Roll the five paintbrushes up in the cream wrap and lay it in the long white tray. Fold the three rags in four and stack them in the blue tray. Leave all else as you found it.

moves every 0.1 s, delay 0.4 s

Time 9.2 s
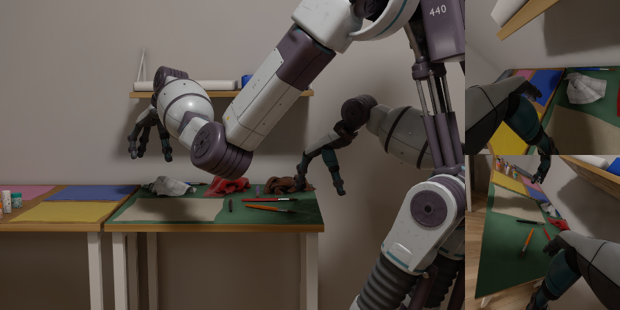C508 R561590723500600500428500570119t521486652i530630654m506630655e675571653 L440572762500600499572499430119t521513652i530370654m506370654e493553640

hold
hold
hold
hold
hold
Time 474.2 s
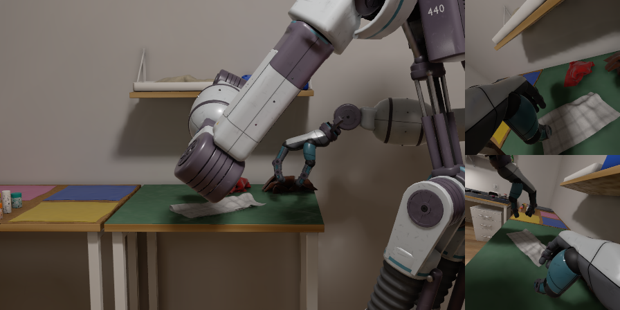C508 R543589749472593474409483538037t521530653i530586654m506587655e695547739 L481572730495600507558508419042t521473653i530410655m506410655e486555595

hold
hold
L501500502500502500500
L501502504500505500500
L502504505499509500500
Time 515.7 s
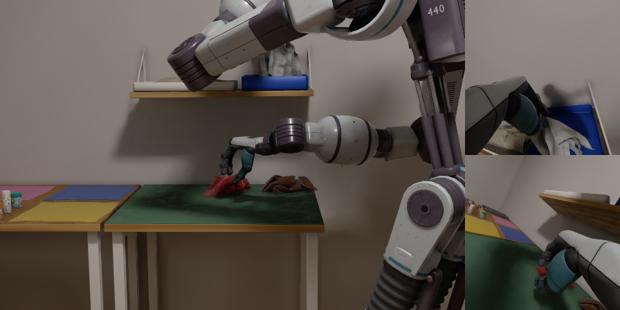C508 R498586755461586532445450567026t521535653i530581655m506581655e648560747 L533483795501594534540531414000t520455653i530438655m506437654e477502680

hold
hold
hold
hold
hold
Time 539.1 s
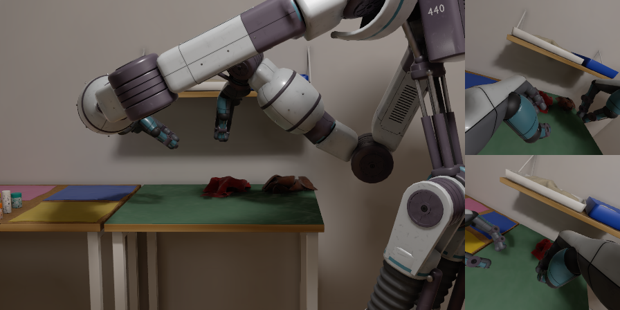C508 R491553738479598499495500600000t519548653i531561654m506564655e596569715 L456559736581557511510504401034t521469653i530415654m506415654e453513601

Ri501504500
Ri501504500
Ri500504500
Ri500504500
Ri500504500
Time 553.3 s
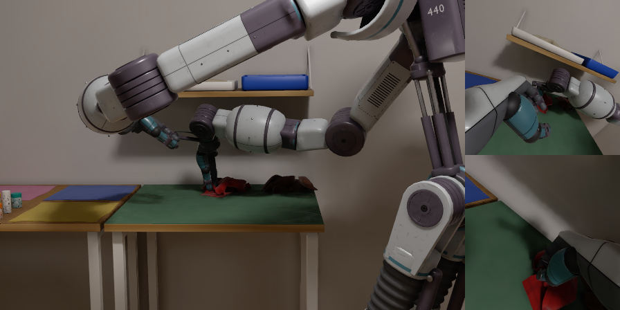C508 R480602802510599500504500600000t522550654i530570655m506564656e583553736 L456559736581557511510504401034t521469653i530415654m506415654e453513601

R501500492
R500500496
R500500499499500500500
hold
hold
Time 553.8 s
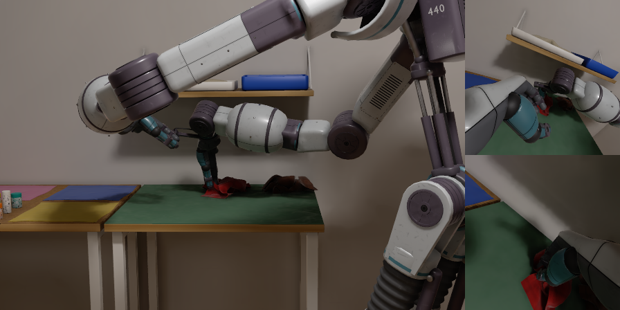C508 R481600796510599500504500600000t522550654i530570655m506564656e584555734 L456559736581557511510504401034t521469653i530415654m506415654e453513601

R500501500
hold
R501500496
R502499490500500501500
R503498482500500502500
R505496475500500503500
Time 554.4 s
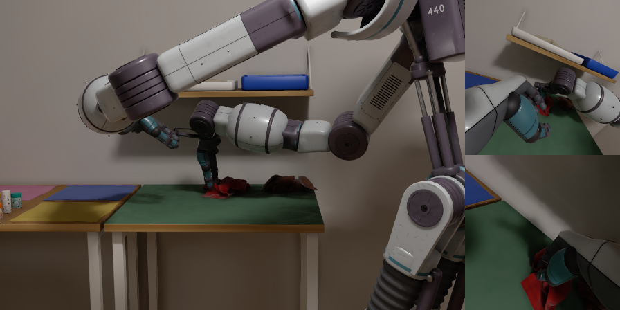C508 R481600795511599499504500600000t522550654i530570655m506564656e584555734 L456559736581557511510504401034t521469653i530415654m506415654e453513601

R507494470500500503500
R507492469501500503500e514512489
R507491469500500503500
R508491469500500504500
R508489469500499504500
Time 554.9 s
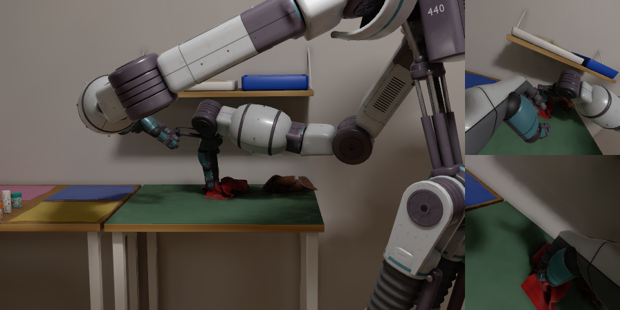C508 R482598787507600499504500600000t522550654i530570655m506564656e587559730 L456559736581557511510504401034t521469653i530415654m506415654e453513601

R509487469499499504500
R509484470499499504500
R509483471500499504500e512508490
R508482473500499504500e511507492
R507482475499499504500e508506492
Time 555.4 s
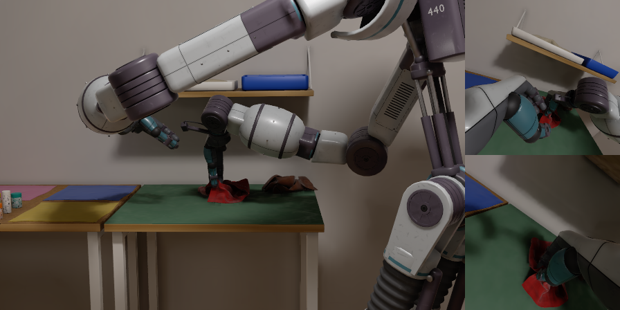C508 R485593770500600501503499600000t522550654i530570655m506564656e595566723 L456559736581557511510504401034t521469653i530415654m506415654e453513601

R505480477499498504500
R504478479500498503500
R503476481500499502500
R502474482499499503500
R502472483499498503500
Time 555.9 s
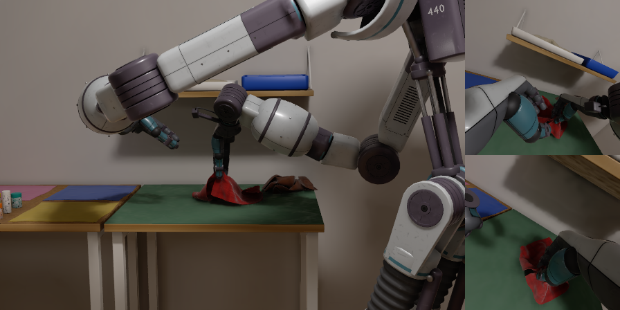C508 R489583755491600501501500600000t522550654i530570655m506564656e602570717 L456559736581557511510504401034t521469653i530415654m506415654e453513601

R502470485500498502500e493497501
R502469486500499502500e491496503
R501469488499499503500
R501474490499498502500
R500478493500499501500
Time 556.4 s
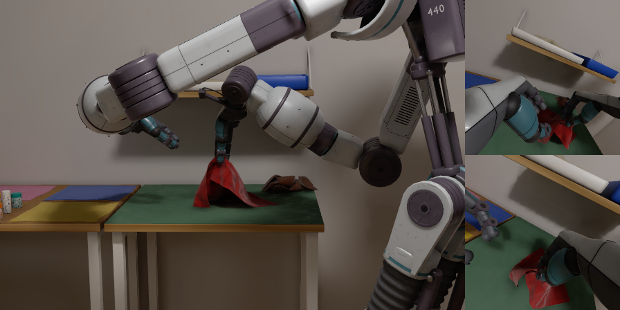C508 R491569744484599500498500600000t522550654i530570655m506564656e601571713 L456559736581557511510504401034t521469653i530415654m506415654e453513601

R500486497500500501500e492499494
R500494499
hold
hold
hold
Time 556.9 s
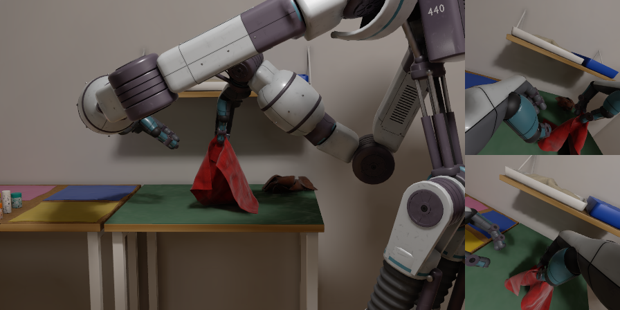C508 R491554738480598499496500600000t522550654i530570655m506564656e596569714 L456559736581557511510504401034t521469653i530415654m506415654e453513601

hold
hold
hold
hold
hold
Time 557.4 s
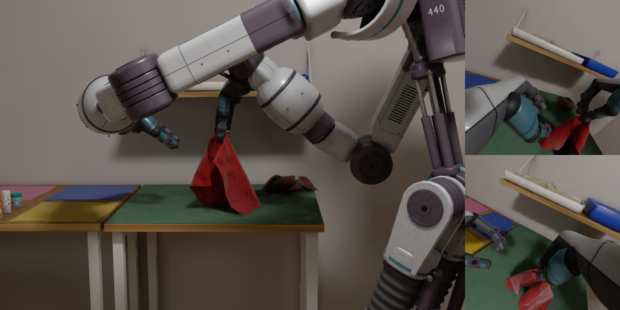C508 R491552738479598499496500600000t522550654i530570655m506564656e595569712 L456559736581557511510504401034t521469653i530415654m506415654e453513601

hold
hold
hold
hold
hold
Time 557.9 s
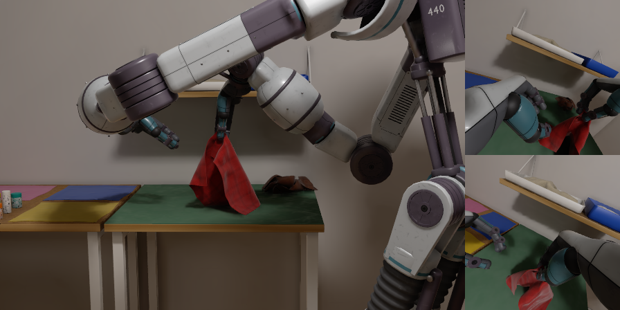C508 R491552738479598499496500600000t522550654i530570655m506564656e595569712 L456559736581557511510504401034t521469653i530415654m506415654e453513601

hold
hold
hold
hold
hold
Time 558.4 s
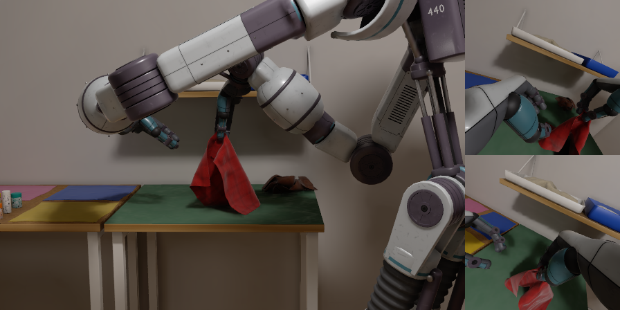C508 R491552738479598499496500600000t522550654i530570655m506564656e595569712 L456559736581557511510504401034t521469653i530415654m506415654e453513601

hold
hold
hold
hold
hold
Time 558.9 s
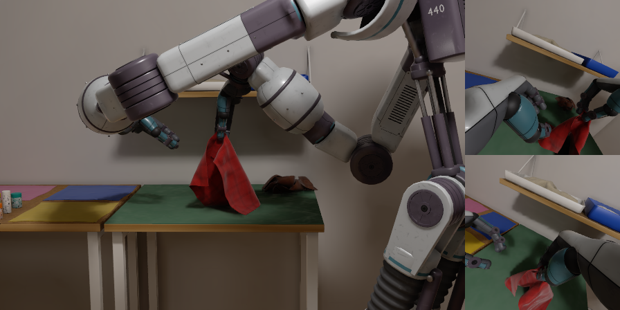C508 R491553738479598499496500600000t522550654i530570655m506564656e595569712 L456559736581557511510504401034t521469653i530415654m506415654e453513601

hold
hold
hold
R501496500500499501500 L499502497500500498500
R501490499500498503500 L497505494500499497500
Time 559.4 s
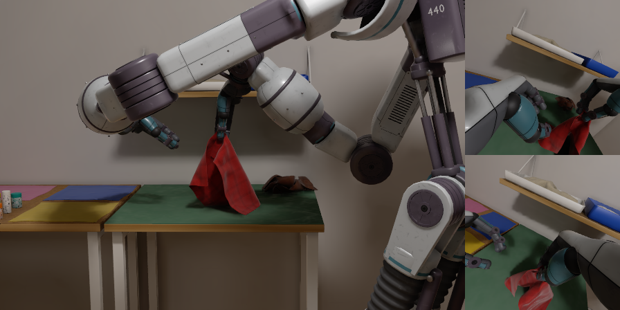C508 R491553738479598499496500600000t522550654i530570655m506564656e595569712 L456559736581557511510504401034t521469653i530415654m506415654e453513601

R502484499499497505500 L495509490500498496500
R503480499499497507500 L494511487500498494500
R503478499499497508500 L494512486501498493500e504506494
R503478499499496508500 L494512486501498493500e504506494
R503477499498496508500 L493512485500498493500
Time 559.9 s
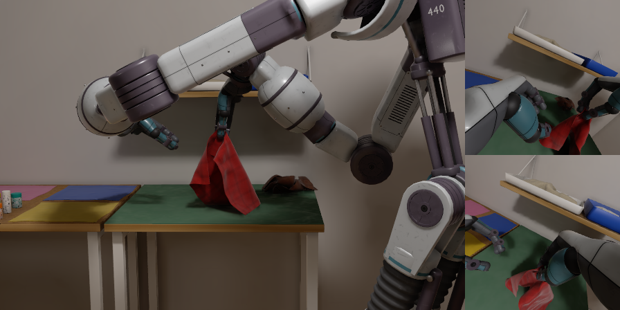C508 R491550738477597499494500600000t522550654i530570655m506564656e595569712 L456560735582556511511504401034t521469653i530415654m506415654e454514600

R503478499498497508500 L493514485500498493500
R502477499499497508500 L493513485500498493500
R503477498499496508500e500499503 L494512485500498493500
R503478499499496507500 L494512486500498494500
R503479500499497507500 L494511487500499494500
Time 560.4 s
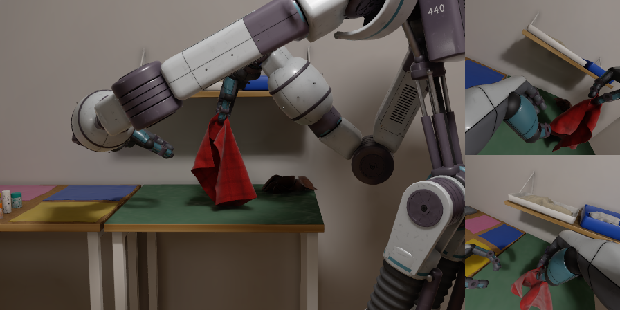C508 R492539737464593495488501599000t522550654i530570655m506564656e596570712 L452565728588545515515503401034t521469653i530415654m506415654e456518596

R502483499499498506500 L495509490500499495500e507512499
R501489499499498504500 L497507493500499496500e508512499
R500495500500499502500 L499504496e505507499
R500498500
hold
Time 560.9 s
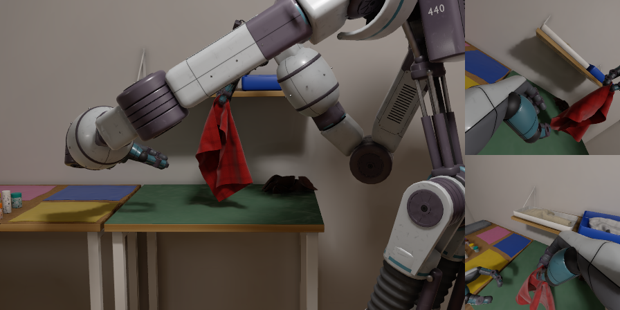C508 R493526736451587491481500598000t522550654i530570655m506564656e595570712 L449571720592534518519501402034t521469653i530415654m506415654e459523593

hold
L500500500
hold
hold
hold
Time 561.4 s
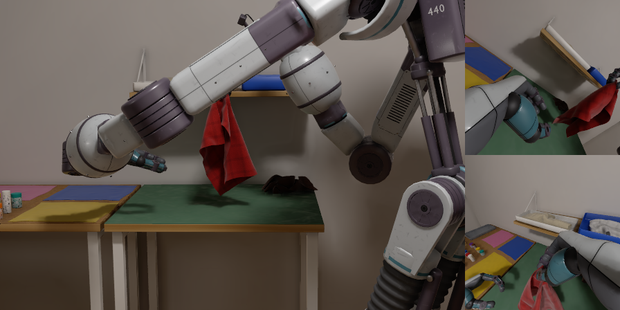C508 R493523736448585489480500598000t522550654i530570655m506564656e595570712 L448573718593531519520500402034t521469653i530415654m506415654e461526593

hold
hold
hold
hold
hold
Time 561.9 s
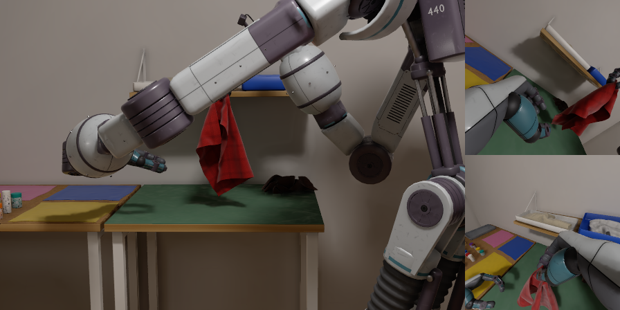C508 R493523736448585489480500598000t522550654i530570655m506564656e595570712 L448573718593531519520500402034t521469653i530415654m506415654e461526593

hold
hold
hold
hold
hold
